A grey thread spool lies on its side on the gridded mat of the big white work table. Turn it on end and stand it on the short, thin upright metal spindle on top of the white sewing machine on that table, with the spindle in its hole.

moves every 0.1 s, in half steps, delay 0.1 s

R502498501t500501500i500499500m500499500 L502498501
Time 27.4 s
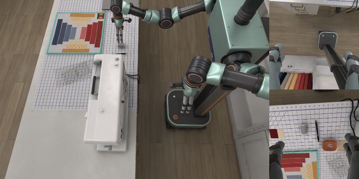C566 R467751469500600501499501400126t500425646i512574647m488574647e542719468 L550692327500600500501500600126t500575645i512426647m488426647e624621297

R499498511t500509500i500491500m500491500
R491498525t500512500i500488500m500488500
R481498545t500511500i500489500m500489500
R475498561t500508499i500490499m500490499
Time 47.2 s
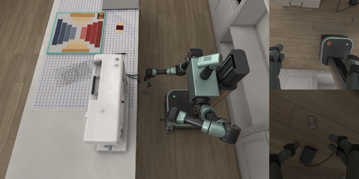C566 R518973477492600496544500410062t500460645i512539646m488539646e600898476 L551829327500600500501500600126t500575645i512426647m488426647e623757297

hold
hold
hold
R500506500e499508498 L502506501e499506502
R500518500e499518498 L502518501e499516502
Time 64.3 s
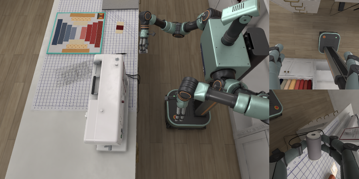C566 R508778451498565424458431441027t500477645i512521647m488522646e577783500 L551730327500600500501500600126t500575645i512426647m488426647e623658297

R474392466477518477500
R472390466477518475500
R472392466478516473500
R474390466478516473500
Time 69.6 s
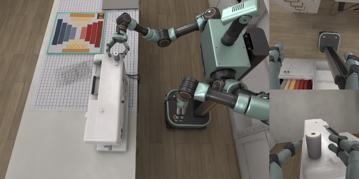C566 R468716399485510402401501515065t500459646i512540647m488540647e542755459 L551730327500600500501500600126t500575645i512426647m488426647e623658297

R502496506
R504494515
R507492531
R511488553
R514482571
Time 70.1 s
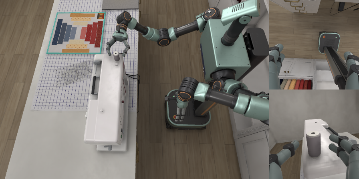C566 R468715402485510402401500515065t500458646i512541647m488540647e541755461 L551730327500600500501500600126t500575645i512426647m488426647e623658297

R515480585
R517478591
R516478589
R514480579
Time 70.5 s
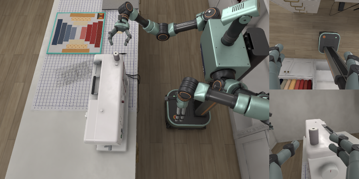C566 R470711419485510402401501515065t500458646i512541647m488540647e541755474 L551730327500600500501500600126t500575645i512426647m488426647e623658297

R512482565
R510488543
R505494519
hold
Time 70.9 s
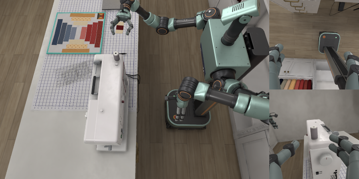C566 R473708433485510402401501515065t500458646i512541647m488540647e542753484 L551730327500600500501500600126t500575645i512426647m488426647e623658297

hold
hold
hold
hold
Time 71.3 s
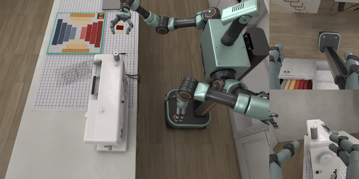C566 R473708433485510402401501515065t500458646i512541647m488540647e542752485 L551730327500600500501500600126t500575645i512426647m488426647e623658297

R504498501
R506498500
hold
hold
hold
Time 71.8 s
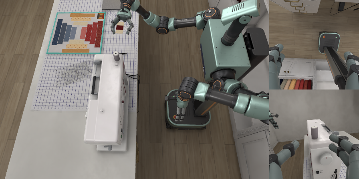C566 R473708433485510402401501515065t500458646i512541647m488540647e542753485 L551730327500600500501500600126t500575645i512426647m488426647e623658297

hold
hold
hold
hold
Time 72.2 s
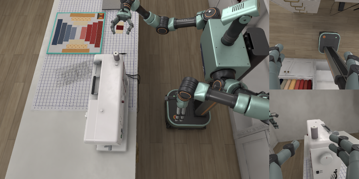C566 R473708433485510402401501515065t500458646i512541647m488540647e542753485 L551730327500600500501500600126t500575645i512426647m488426647e623658297

hold
hold
hold
hold
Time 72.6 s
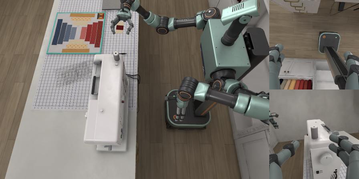C566 R473708433485510402401501515065t500458646i512541647m488540647e542753485 L551730327500600500501500600126t500575645i512426647m488426647e623658297

done
